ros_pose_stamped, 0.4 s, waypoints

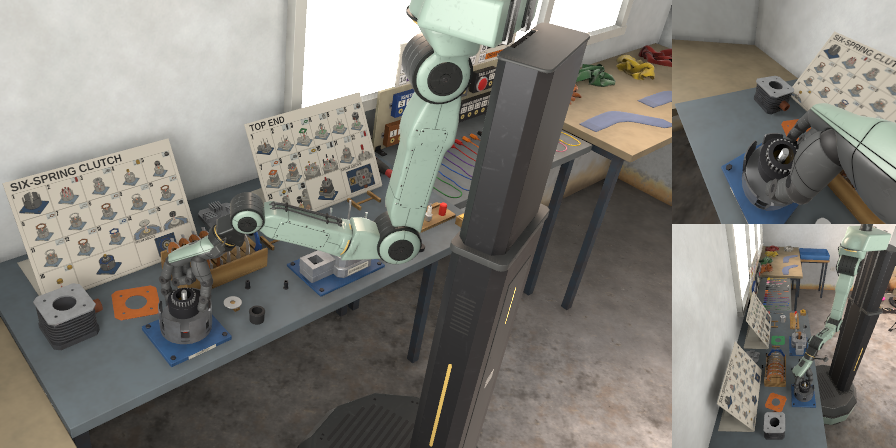R 444 345 105, -11 27 -96, 98 20 -5, 43, tips 18 14 149, 19 98 150, 8 54 76, -13 51 67. Base. Camera -424 1202 1178, 41 -71 -58, -84 -54 8
pose: {position: {x: 0.4439, y: 0.3454, z: 0.1049}, orientation: {x: -0.628, y: -0.764, z: -0.071, w: 0.127}}
gripper: {position: 0.0427}
thumb: {thumb_x: 0.0180, thumb_y: 0.0140, thumb_z: 0.1486}
index: {index_x: 0.0187, index_y: 0.0977, index_z: 0.1499}
middle: {middle_x: 0.0083, middle_y: 0.0541, middle_z: 0.0756}
ring: {ring_x: -0.0134, ring_y: 0.0513, ring_z: 0.0673}
base: {forward: 0.0000, left: 0.0000, turn_left: 0.000}

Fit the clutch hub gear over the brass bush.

pose: {position: {x: 0.4422, y: 0.3442, z: 0.0943}, orientation: {x: -0.627, y: -0.763, z: -0.080, w: 0.135}}
gripper: {position: 0.0280}
thumb: {thumb_x: 0.0208, thumb_y: 0.0480, thumb_z: 0.1427}
index: {index_x: 0.0231, index_y: 0.0646, index_z: 0.1432}
middle: {middle_x: 0.0083, middle_y: 0.0533, middle_z: 0.0763}
ring: {ring_x: -0.0134, ring_y: 0.0509, ring_z: 0.0675}
base: {forward: 0.0002, left: 0.0000, turn_left: 0.000}
